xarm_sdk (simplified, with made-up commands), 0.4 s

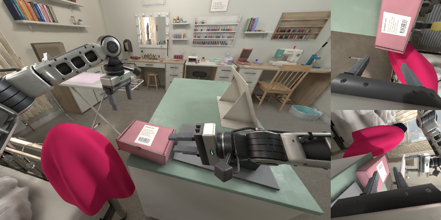R 350 56 175, 10 93 -36, 4 36 93, 40. L 476 316 214, 0 0 -100, -100 7 0, 88. Base. Head 16 34. Camera 125 24 451, 80 23 -56, 27 -96 0
right.set_servo_cartesian([350.5, 56.4, 175.3, 111.2, 0.1, 173.8])
right.set_gripper_position(311)
left.set_servo_cartesian([475.6, 316.0, 213.5, -179.9, -0.1, -94.0])
left.set_gripper_position(677)
base.move(0.0, 0.0, 0.0)
head.move(15.9, 34.0)

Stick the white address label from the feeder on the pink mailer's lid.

finish()
